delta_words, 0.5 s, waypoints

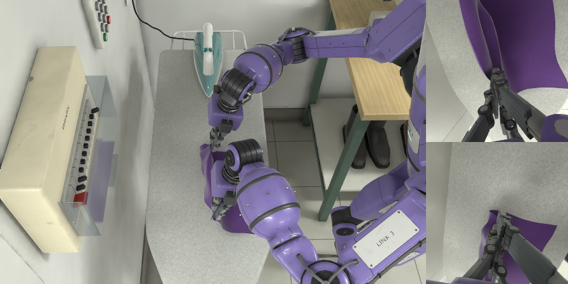R -8 1102 819, -26 97 -1, 96 26 4, 0. L 2 1103 593, -26 97 -1, 97 26 4, 0. Camera 2072, -1 81 59, 100 1 0

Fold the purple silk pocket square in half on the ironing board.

R left 25 up 10 tipleft 5 L left 26 up 11 near 1 tipleft 5
